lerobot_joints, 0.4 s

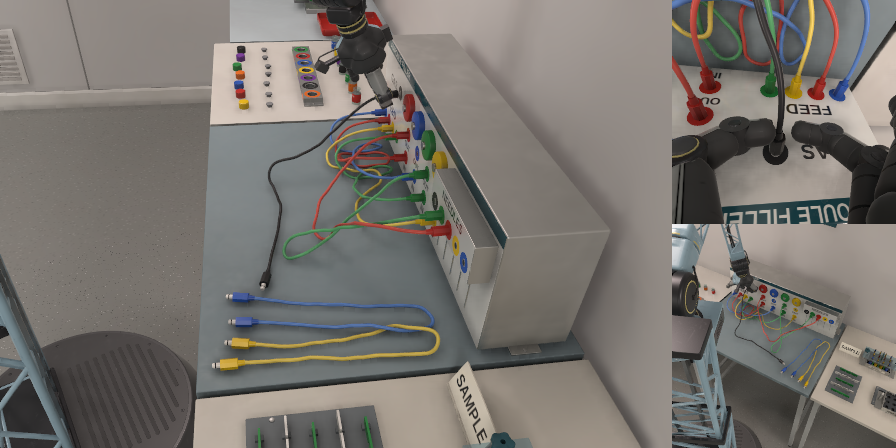R joints 2 63 -7 105 -24 -15 -50, 775 -99 997, 43 -4 -90, 31 95 10, 14, tips 0 -20 157, 30 110 168, 0 17 161, -30 110 168. Torso joints 859. Camera 35 -1026 1566, 44 65 -62, 84 -54 3
{"j1.pos": 2.2, "j2.pos": 63.1, "j3.pos": -7.5, "j4.pos": 105.1, "j5.pos": -24.1, "j6.pos": -14.9, "j7.pos": -50.0, "grip.pos": 9, "thumb_x.pos": 0.0, "thumb_y.pos": -20.3, "thumb_z.pos": 157.1, "index_x.pos": 30.3, "index_y.pos": 109.7, "index_z.pos": 168.0, "middle_x.pos": 0.0, "middle_y.pos": 17.4, "middle_z.pos": 160.6, "ring_x.pos": -30.3, "ring_y.pos": 110.0, "ring_z.pos": 167.9, "t1.pos": 858.7}

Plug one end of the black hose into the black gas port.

{"j1.pos": 2.3, "j2.pos": 63.2, "j3.pos": -7.5, "j4.pos": 105.1, "j5.pos": -24.2, "j6.pos": -14.9, "j7.pos": -50.0, "grip.pos": 6, "thumb_x.pos": 0.0, "thumb_y.pos": -20.3, "thumb_z.pos": 158.2, "index_x.pos": 30.3, "index_y.pos": 125.0, "index_z.pos": 156.7, "middle_x.pos": 0.0, "middle_y.pos": 11.4, "middle_z.pos": 160.6, "ring_x.pos": -30.3, "ring_y.pos": 124.8, "ring_z.pos": 156.8, "t1.pos": 858.6}
